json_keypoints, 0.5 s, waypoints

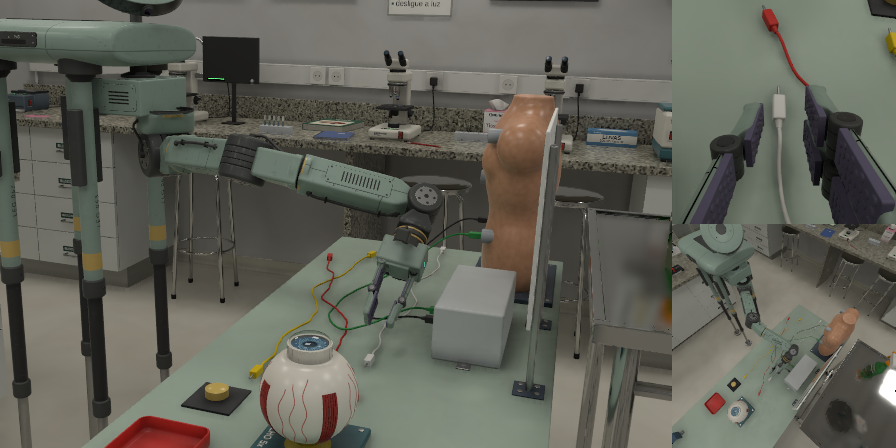R 857 -336 826, -10 -76 -65, -99 1 15, 29. Base. Camera 1152 -1490 1294, -31 92 -25, 95 32 3
{"arm": {"points": [868.8, -244.8, 903.6, 880.8, -335.8, 822.6, 832.3, -335.5, 829.8]}, "base": [0.0, 0.0, 0.000]}

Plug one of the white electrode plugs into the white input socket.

{"arm": {"points": [870.7, -259.8, 894.0, 883.4, -351.1, 813.4, 834.9, -351.0, 820.5]}, "base": [-0.1, 0.0, 0.000]}
